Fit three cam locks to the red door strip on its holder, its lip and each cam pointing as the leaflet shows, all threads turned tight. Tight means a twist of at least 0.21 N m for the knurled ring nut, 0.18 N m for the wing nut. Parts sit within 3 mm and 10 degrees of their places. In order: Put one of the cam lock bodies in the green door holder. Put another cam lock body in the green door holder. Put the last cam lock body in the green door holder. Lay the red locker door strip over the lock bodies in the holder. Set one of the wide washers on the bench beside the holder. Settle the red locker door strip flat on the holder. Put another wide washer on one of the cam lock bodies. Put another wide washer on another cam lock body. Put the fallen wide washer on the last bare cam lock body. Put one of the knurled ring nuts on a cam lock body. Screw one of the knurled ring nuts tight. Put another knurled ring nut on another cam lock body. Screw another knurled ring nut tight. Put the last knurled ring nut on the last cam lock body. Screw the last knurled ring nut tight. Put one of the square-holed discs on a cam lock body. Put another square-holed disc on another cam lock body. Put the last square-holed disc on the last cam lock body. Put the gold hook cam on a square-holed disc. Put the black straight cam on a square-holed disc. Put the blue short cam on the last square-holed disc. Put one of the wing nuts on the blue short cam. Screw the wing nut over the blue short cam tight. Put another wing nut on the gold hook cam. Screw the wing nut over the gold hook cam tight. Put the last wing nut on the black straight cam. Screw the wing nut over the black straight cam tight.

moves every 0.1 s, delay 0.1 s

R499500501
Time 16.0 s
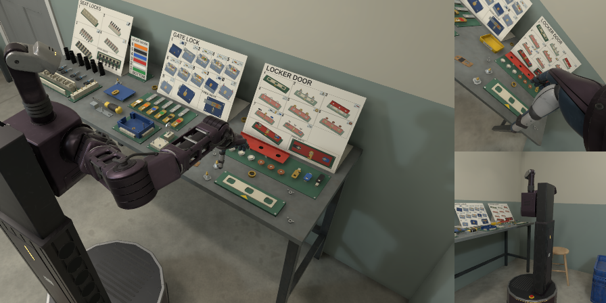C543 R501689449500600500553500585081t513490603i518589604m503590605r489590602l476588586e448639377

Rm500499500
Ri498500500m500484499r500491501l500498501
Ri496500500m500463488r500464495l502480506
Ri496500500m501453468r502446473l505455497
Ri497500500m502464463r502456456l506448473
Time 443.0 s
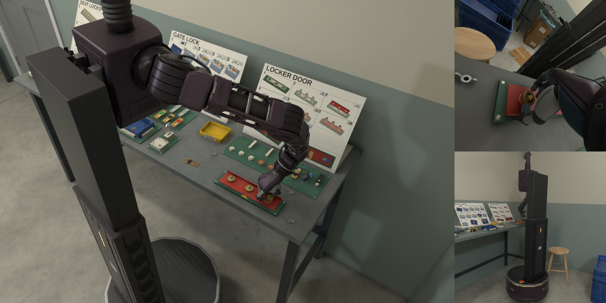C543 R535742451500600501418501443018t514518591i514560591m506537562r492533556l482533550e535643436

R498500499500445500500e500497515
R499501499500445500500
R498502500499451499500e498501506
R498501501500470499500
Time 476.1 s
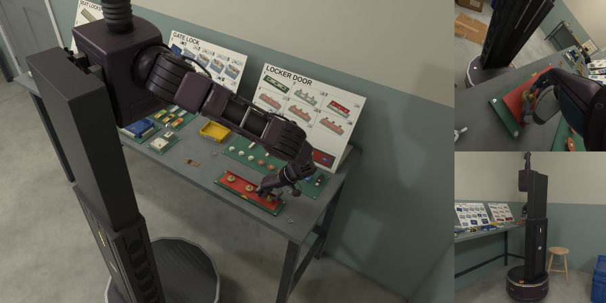C543 R535743451500600499412500547013t513520591i515557591m506536560r492534553l482533548e533645412

R499500499500557500500
R499500500501557500500
R499501500501558499500
R498501500500558500500
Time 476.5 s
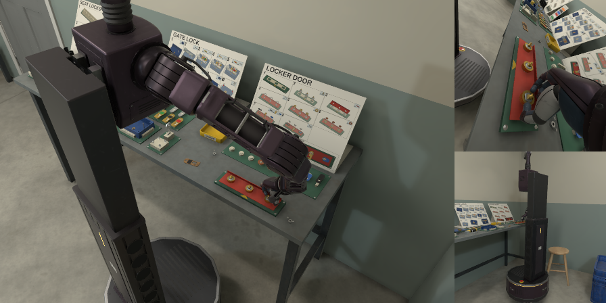C543 R535743451499600500471500596013t513521591i514557591m506536558r491535551l482533547e529643397

R498501500500557500500
R498501500500557500500
R498501500500557500500e469524480
R498501500500554500500
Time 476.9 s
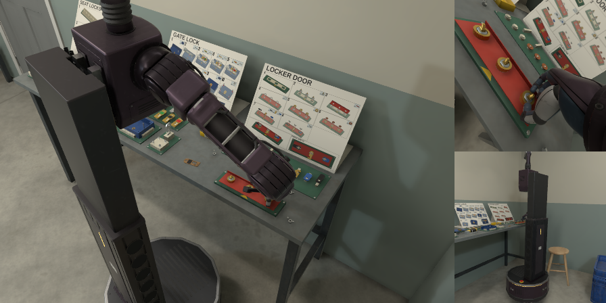C543 R535743450499600500547500588013t512521590i514557592m506536558r491535551l482533547e518649386

R499501500500535499500
R499501500500515499500
Rt504504499l500500499
hold
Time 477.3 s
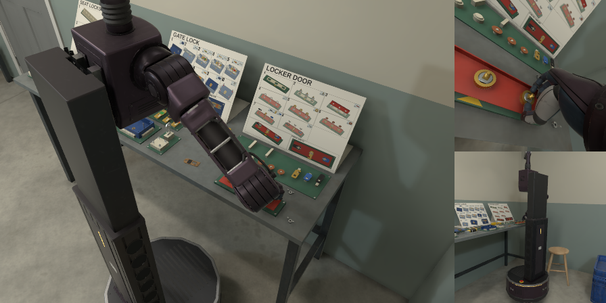C543 R535743450500600500578500562013t512521590i514557591m506536558r491535551l482533547e514653386

hold
R499500501500496500500t501502499i500498499
R499499501500489500500t499500500i500500501l500500501
R499499502500470500500t499498500i500502500
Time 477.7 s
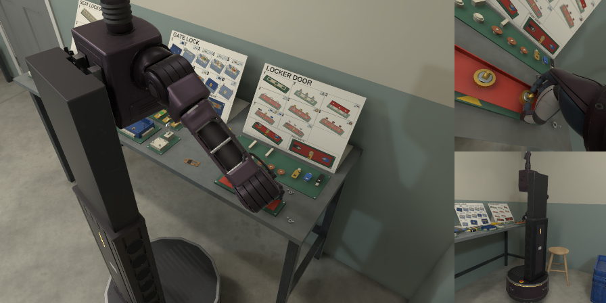C543 R536743450500600500574500567013t513521591i514557591m506536558r491535551l482533547e515653385

R499499503500450500500t499496500i500504500
R499499503500439500500r500500501
R500499502500437500500m500500502l501500501
R501498502500436500500t501499500m500500503r500500502e532482540
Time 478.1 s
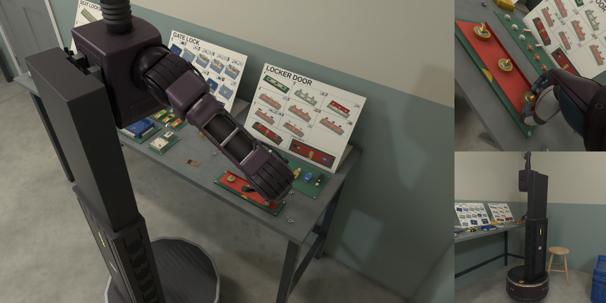C543 R535743451500600501498499600019t512517591i514561591m506536559r491535552l482533548e526644392

R501498501500436500500l501500501
R499500499498436500500m500500502r500500502l500500501
R498500500498436500500t501500500l500500501
R499501501499442500500l500500501
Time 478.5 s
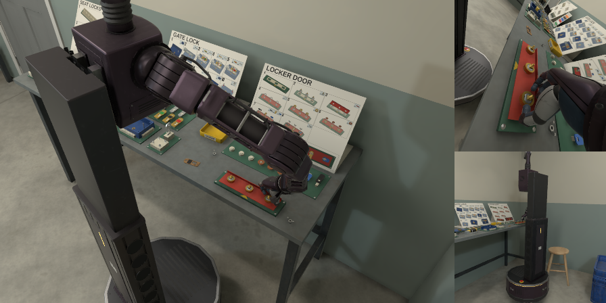C543 R535743451500600501422500563019t513517591i514561591m506536562r491535554l482533549e533643408

R499503501499451500500r500500501
R499503501499467500500
R499502501499481500500r500499501
R499501501499491500500
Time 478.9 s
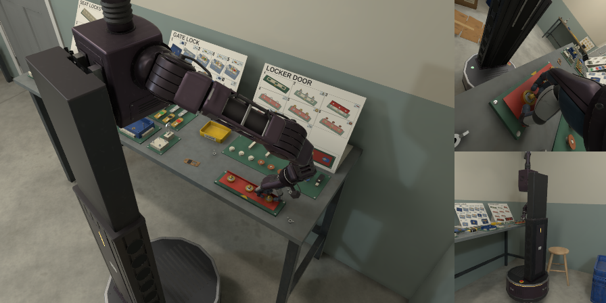C543 R535744451500600500404500528019t514517591i514561591m506536562r491534555l482533550e534646419

hold
hold
hold
Rt501505500i500495500
R498500500500501500500
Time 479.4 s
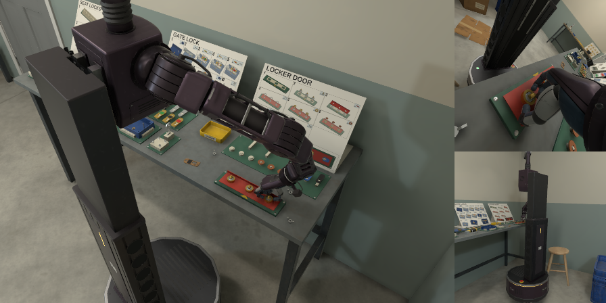C543 R535744451500600499403500525018t514518591i514560591m506536562r491534555l482533550e534646421

R499500500500503500500i500495500
R499500500500506500500t500502499i500497499
R499500500500510500500t501510497i502490496m500500498r500500498l501500499
R499500500500514500500t501517493i503484491m500500497l501500498
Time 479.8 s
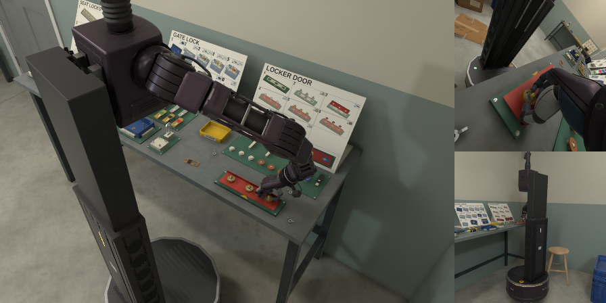C543 R535744451500600499405500533014t513520590i514557591m506536562r491534555l482533549e534646419

R499499500500520500500t503520491i504482489r500500497
R499499500500525499500t504522490i504480488m500500497l501500498
R499499500501527499500m500500497r500500498l500500498
R499499500501527500500r500500498
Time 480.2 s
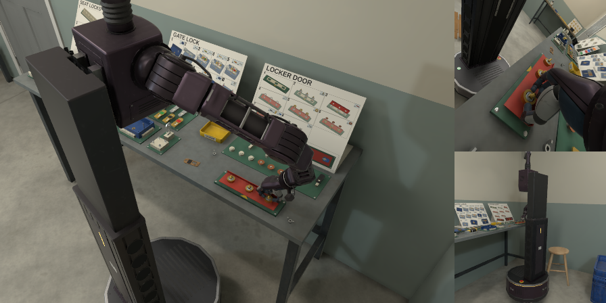C543 R535744451500600500420500560013t511521591i516556591m506536558r491534552l482533547e533645412

R499499500500527500500m500500497r500500498l500500498
R499500500500527500500
R499500500500528500500t507521489m500500498r500500498l500501498
R499499500500528500500
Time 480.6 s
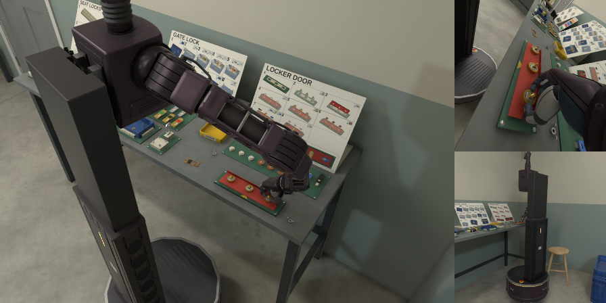C543 R535744451500600500447500585012t510521591i516556591m506536555r492533550l482533545e531644404

R499500500500528500500m500501498r500501498l500501498
R499500500500525500500
R499499500500517500500
hold
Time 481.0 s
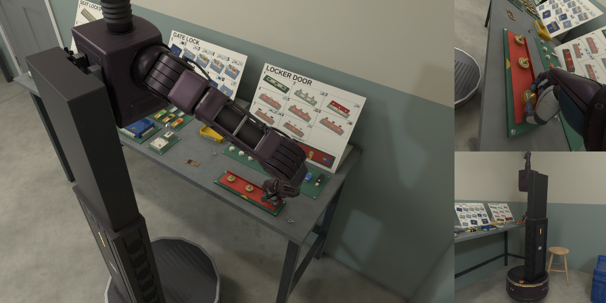C543 R535744451499600500477500597013t509522591i517557591m506537553r492534548l482534543e529643398

Rt510521489m500501500r500501499l500501500
hold
hold
hold
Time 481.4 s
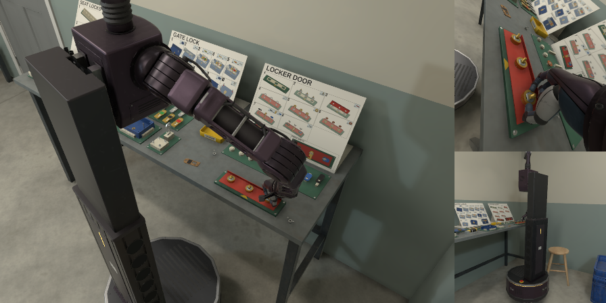C543 R535744451499600500478500598013t510522591i517557592m506538553r492535547l481535543e529643398

Rt510521488r500501499
R500500501
hold
hold
R499499501500497500500t508517492i501483491
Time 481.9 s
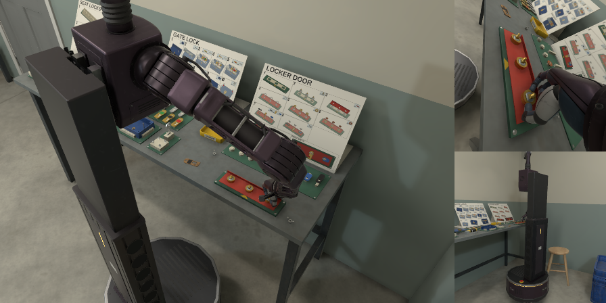C543 R536744451500600500478500598013t511522591i517557592m506538553r492536547l481535543e529643398

R499499501500491500500t503506498i500494498
R498499502500476500500t499499500i499501500
R497500502500461500500t497496500i499503500
R497500502500452500500t498495501i500504500
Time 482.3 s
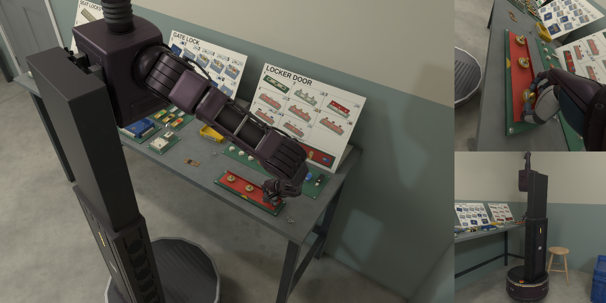C543 R536744451500600500457500590015t512520591i517558592m506538553r492536547l481535543e531644404

R498500501500451500500t499497500i500503500e509504538
R499499501500450500500t499499499
R499499501499453500500t501500499i499501500m500499503r500500501l500500501
R499499500499469500500t502500499i498501499m500500505r500498505l501498504
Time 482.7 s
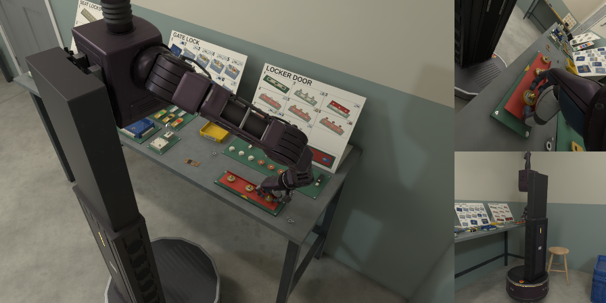C543 R535744451500600501410499544020t510517591i517561592m506538553r492536547l481535543e534645418

R499500500499486500500t503500500i498500500m500500505r500499504l500499503
Ri498500500m500500505r500499506l501498504
Rm500499504l500500502
Rt501500500i499500500m500499504r500499504
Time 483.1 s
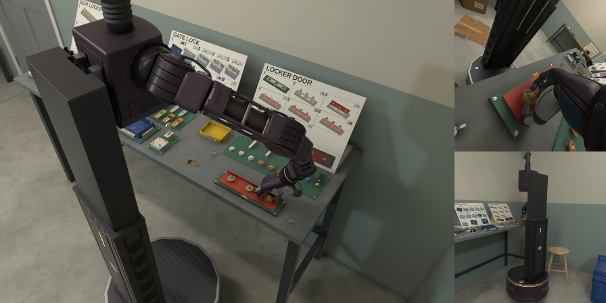C543 R535744451499600500403499525020t513517591i515562592m506538559r492534552l482533547e534646421

R499499500r500500502l500500501
Rt501505500i500495500l501499502
hold
Ri501495500
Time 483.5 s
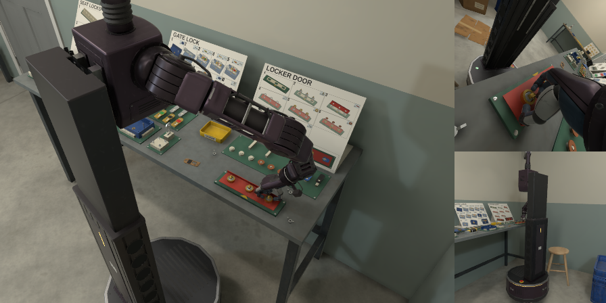C543 R535744451499600500403500525015t514520591i514558592m506537562r492534555l482533549e534646421

Rt500498500i500499500
Rt501507497i502492496m500500499r500500499l500500499
Rt502516493i503484491m500500497r500500497l500500498
R499500500500501499500t502523489i504479487
R499499500500503499500i504480488m500500497l501500498
R499499500500506500500t503523489i504478487m500500497r500500498l501500498
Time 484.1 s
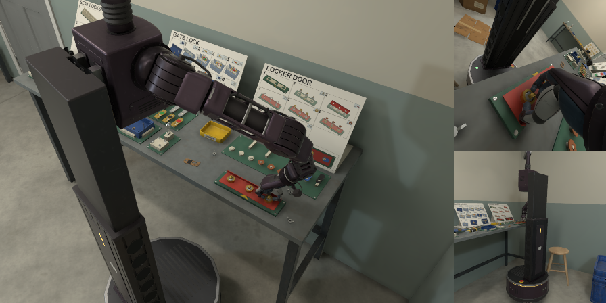C543 R535744451500600500404500527013t514521591i515557591m506537559r492534553l482533548e534646420

R499500500500510500500r500500498
R499500501500514500500m500500497r500500498l500500498
R500500501500516500500
R500500501500517500500m500500498r500500498l500500498
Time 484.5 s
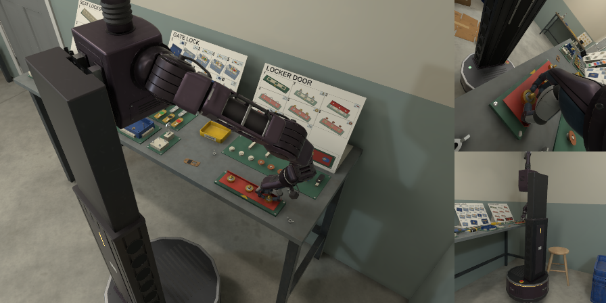C543 R535744451500600499409500542013t511521591i515557592m506537556r492534551l483533545e534645417

R500500501500514500500m500500498r500500498
R500500501501510500500
R500500501501507500500
R500500501500507500500t509523488m500501498r499501499l500501499
